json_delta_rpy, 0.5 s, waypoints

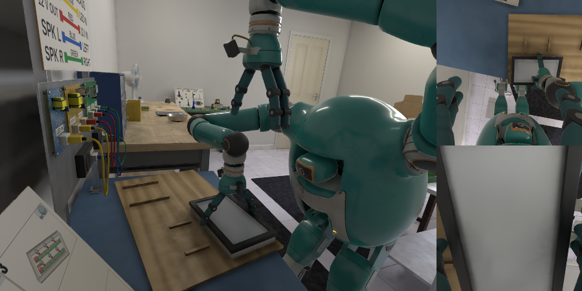R 379 -99 39, -1 -2 -100, -100 -3 1, 126, tips 0 -91 135, 12 90 136, -12 89 136. L 437 44 381, 0 0 -100, 0 -100 0, 126, tips 0 75 145, 12 -74 147, -12 -74 147. Base. Camera 732 414 445, -48 -83 -28, -87 48 7

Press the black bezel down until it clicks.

{"right": {"position": {"x": 2.2, "y": 1.1, "z": 22.8}, "rotation": {"roll": 0.0, "pitch": 0.2, "yaw": 0.0}, "thumb": {"thumb_x": 0.0, "thumb_y": -0.4, "thumb_z": -0.5}, "index": {"index_x": 0.0, "index_y": -0.4, "index_z": -0.2}, "middle": {"middle_x": 0.0, "middle_y": 0.7, "middle_z": -0.3}}, "base": {"forward": -0.7, "left": 0.2, "turn_left": 0.0}}
